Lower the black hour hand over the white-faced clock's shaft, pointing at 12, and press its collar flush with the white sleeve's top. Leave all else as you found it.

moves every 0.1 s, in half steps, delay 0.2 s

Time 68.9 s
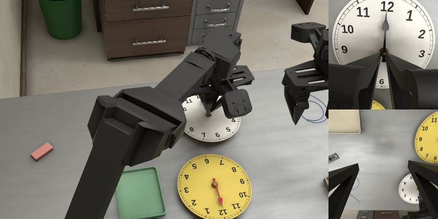C551 R573647367501600500404501473066 L532679395496600500596504528007

L503466507
L503468507
L503470507
L503472507509500494500
L504472508
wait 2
L504466505
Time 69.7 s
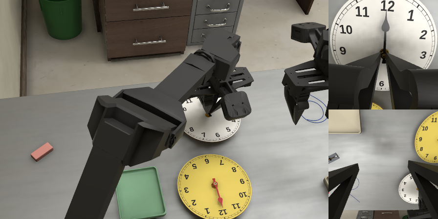C551 R573647367501600500404501473066 L532680396497600500596503528007

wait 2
L502482501504500498500
L498496499500500500500
L498508496497500501500
L494520494496498502500
L494528491493498503500
L492536490492498504500
L491540489491500506500
L491542489
hold
L491542489489500505500
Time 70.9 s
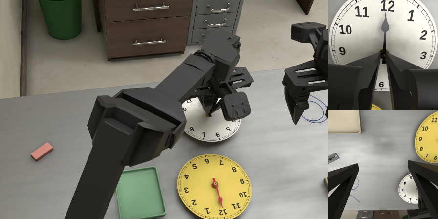C551 R573647367501600500404501473066 L532680396497600501596503528007

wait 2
L497464498500500500500
L501392506509500494519
L494346508513500492500
L491314513517500490534
L482318512
L477348506
L481386504
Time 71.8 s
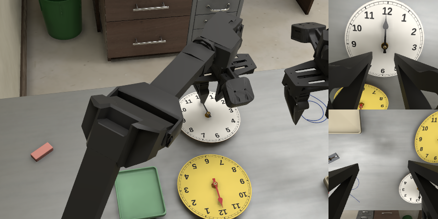C551 R573647367501600500404501473066 L531667395497600501596503528034

L488414504
L495432504
hold
hold
hold
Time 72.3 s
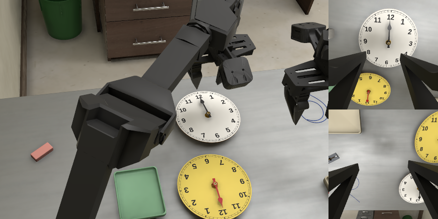C551 R573647367501600500404501473066 L528658395497600501596502529045

hold
hold
hold
hold
hold
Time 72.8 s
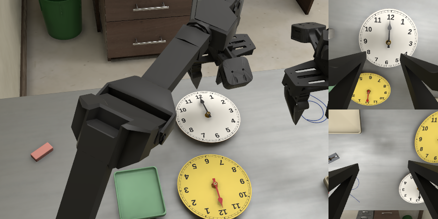C551 R573647367501600500404501473066 L528657395497600501596502529045

hold
